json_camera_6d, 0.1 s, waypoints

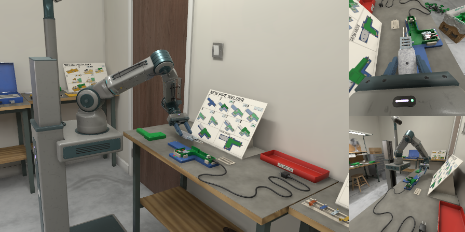R 59 90 1592, 40 76 -51, -85 10 -52, 50. Base. Camera 575, 4 -96 -26
{"arm": {"position": [0.059, 0.090, 1.592], "rotation": [0.342, -0.643, -0.685, -0.851, 0.097, -0.516], "gripper": 0.050}, "base": [0.000, 0.000, 0.000]}

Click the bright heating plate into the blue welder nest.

{"arm": {"position": [0.041, 0.109, 1.545], "rotation": [0.355, -0.644, -0.677, -0.838, 0.103, -0.536], "gripper": 0.036}, "base": [0.000, 0.000, -0.001]}
